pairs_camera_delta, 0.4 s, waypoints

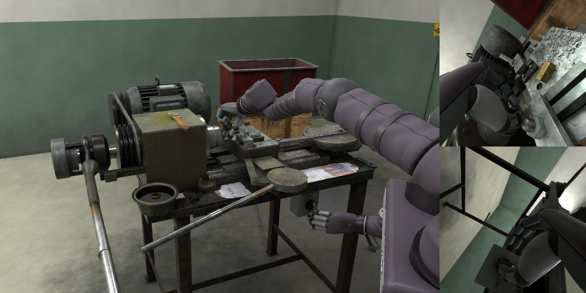R 364 258 1381, -37 -15 92, -93 14 -35, 40, tips 15 15 139, 21 69 141, 4 69 140, -12 70 136, -27 73 121. L 22 -38 1359, -38 82 43, 32 55 -77, 1, tips 15 -29 139, 16 -55 140, 7 -35 80, -9 -32 70, -22 -32 62. Camera 1439, 0 -93 -38

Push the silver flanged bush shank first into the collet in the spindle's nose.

R: position x=-1 y=+0 z=+0 rotation rx=+0.0 ry=+0.1 rz=+0.0 grip=-1 thumb thumb_x=+0 thumb_y=+0 thumb_z=+0 index index_x=+0 index_y=+0 index_z=+0 middle middle_x=+0 middle_y=-1 middle_z=+0 little little_x=+0 little_y=+0 little_z=+0 | L: position x=-24 y=+2 z=-12 rotation rx=-0.3 ry=-1.2 rz=+0.3 grip=+1 thumb thumb_x=+0 thumb_y=+0 thumb_z=+0 index index_x=-2 index_y=-1 index_z=+1 middle middle_x=+0 middle_y=+0 middle_z=+0 ring ring_x=+0 ring_y=+0 ring_z=+0 little little_x=+0 little_y=+0 little_z=+1
